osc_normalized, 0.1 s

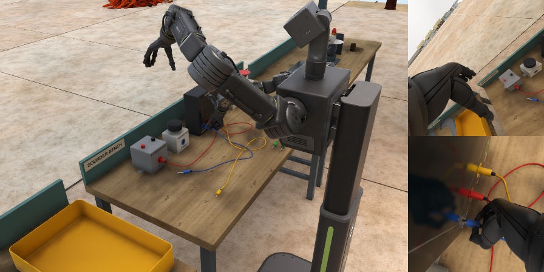R 635 -225 40, 48 56 -67, -7 -74 -67, 2, tips 12 29 90, 15 49 92, 5 38 53, -8 36 47, -19 35 43. L 526 212 536, 0 0 -100, -100 0 0, 81, tips 13 10 103, 18 -89 104, 3 -90 105, -11 -90 102, -24 -88 86. Base. Camera -293 1161 973, 49 -71 -50, -83 -55 -3

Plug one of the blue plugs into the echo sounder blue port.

[0.015, 0.002, -0.002, 0.000, 0.000, 0.000, 1.00, 0.000, 0.000, 0.000, 0.000, 0.000, 0.000, 0.000, 0.000, 0.000, 0.000, 0.000, 0.000, 0.000, 0.000, 0.000, 0.000, 0.000, 0.000, 0.000, 0.000, 0.000, -1.00, 0.000, 0.000, 0.000, 0.000, 0.000, 0.000, 0.000, 0.000, 0.000, 0.000, 0.000, 0.000, 0.000, 0.000, 0.000, -0.002, 0.000, -0.001]
